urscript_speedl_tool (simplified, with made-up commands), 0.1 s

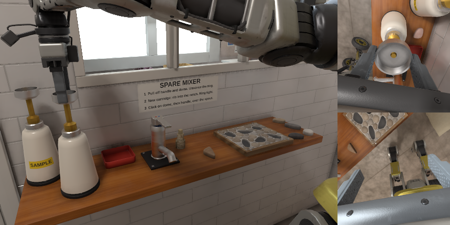R 378 28 712, 0 100 0, 100 0 -5, 110. L -256 139 533, 0 100 0, -29 0 96, 56. Base. Camera 406, -1 34 94, 100 2 0

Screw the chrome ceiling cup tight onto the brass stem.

right: speedl(in_tool([0.000, 0.000, 0.000, 0.00, 0.00, 0.00]), a=5)
right: rq_move(0)
left: speedl(in_tool([0.000, 0.000, 0.000, 0.00, 0.00, 2.15]), a=5)
left: rq_move(148)
set_base([0.000, 0.000, 0.00])
